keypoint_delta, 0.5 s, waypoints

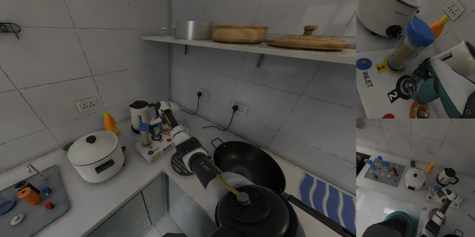R -134 575 634, 0 100 0, -98 0 18, 26, tips 15 25 124, 24 67 125, 7 65 125, -10 42 57, -22 41 52. Base. Head -45 34. Camera 1465, 1 58 81, 100 -2 0

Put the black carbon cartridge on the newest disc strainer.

R501330500517501496482501502t500492500i500509500m500511500r500498508l501498508 B500500500 E500500
